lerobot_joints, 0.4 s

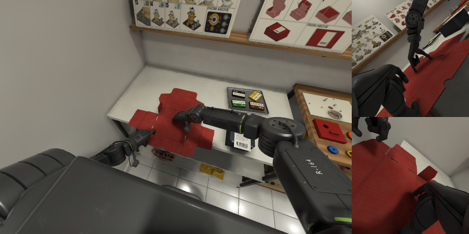R joints 69 5 -109 68 76 -27 0, 492 124 791, 0 1 -100, 35 94 1, 59, tips 12 -10 103, 12 87 105, 5 37 62, -8 34 56, -18 33 50. L joints -39 48 -9 124 -23 -13 56, 349 233 816, 44 -17 -88, -83 31 -47, 28, tips 13 -11 91, 13 -67 91, 5 -37 63, -8 -34 55, -18 -33 50. Torso joints 759. Base. Head 18 55. Camera 118 23 1419, 55 18 -82, 31 -95 0
{"right_j1.pos": 68.9, "right_j2.pos": 4.6, "right_j3.pos": -108.5, "right_j4.pos": 67.8, "right_j5.pos": 76.3, "right_j6.pos": -26.6, "right_j7.pos": 0.3, "right_grip.pos": 74, "right_thumb_x.pos": 12.2, "right_thumb_y.pos": -10.2, "right_thumb_z.pos": 103.0, "right_index_x.pos": 12.5, "right_index_y.pos": 86.6, "right_index_z.pos": 104.5, "right_middle_x.pos": 5.4, "right_middle_y.pos": 36.7, "right_middle_z.pos": 62.3, "right_ring_x.pos": -8.4, "right_ring_y.pos": 33.5, "right_ring_z.pos": 55.8, "right_little_x.pos": -17.9, "right_little_y.pos": 32.7, "right_little_z.pos": 50.4, "left_j1.pos": -39.1, "left_j2.pos": 47.6, "left_j3.pos": -9.2, "left_j4.pos": 124.1, "left_j5.pos": -22.6, "left_j6.pos": -13.0, "left_j7.pos": 56.1, "left_grip.pos": 35, "left_thumb_x.pos": 13.1, "left_thumb_y.pos": -10.9, "left_thumb_z.pos": 90.6, "left_index_x.pos": 13.0, "left_index_y.pos": -67.3, "left_index_z.pos": 91.3, "left_middle_x.pos": 5.4, "left_middle_y.pos": -36.7, "left_middle_z.pos": 62.6, "left_ring_x.pos": -8.4, "left_ring_y.pos": -33.7, "left_ring_z.pos": 55.4, "left_little_x.pos": -18.2, "left_little_y.pos": -32.9, "left_little_z.pos": 50.1, "t1.pos": 759.1, "forward.pos": 0.0, "left.pos": 0.0, "turn_left.pos": 0.0, "pan.pos": 18.0, "tilt.pos": 55.0}

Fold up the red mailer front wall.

{"right_j1.pos": 68.1, "right_j2.pos": 4.3, "right_j3.pos": -108.8, "right_j4.pos": 66.9, "right_j5.pos": 76.6, "right_j6.pos": -26.3, "right_j7.pos": -0.4, "right_grip.pos": 55, "right_thumb_x.pos": 13.4, "right_thumb_y.pos": -2.3, "right_thumb_z.pos": 105.0, "right_index_x.pos": 14.1, "right_index_y.pos": 75.8, "right_index_z.pos": 106.9, "right_middle_x.pos": 5.4, "right_middle_y.pos": 37.2, "right_middle_z.pos": 62.5, "right_ring_x.pos": -8.4, "right_ring_y.pos": 33.5, "right_ring_z.pos": 55.8, "right_little_x.pos": -17.8, "right_little_y.pos": 32.6, "right_little_z.pos": 50.6, "left_j1.pos": -37.3, "left_j2.pos": 38.3, "left_j3.pos": -10.5, "left_j4.pos": 116.5, "left_j5.pos": -27.7, "left_j6.pos": -6.9, "left_j7.pos": 53.2, "left_grip.pos": 35, "left_thumb_x.pos": 13.1, "left_thumb_y.pos": -10.9, "left_thumb_z.pos": 90.6, "left_index_x.pos": 13.0, "left_index_y.pos": -68.0, "left_index_z.pos": 91.5, "left_middle_x.pos": 5.4, "left_middle_y.pos": -35.9, "left_middle_z.pos": 62.6, "left_ring_x.pos": -8.3, "left_ring_y.pos": -33.6, "left_ring_z.pos": 55.2, "left_little_x.pos": -17.7, "left_little_y.pos": -32.9, "left_little_z.pos": 49.3, "t1.pos": 758.6, "forward.pos": 0.0, "left.pos": 0.0, "turn_left.pos": 0.0, "pan.pos": 18.0, "tilt.pos": 55.0}
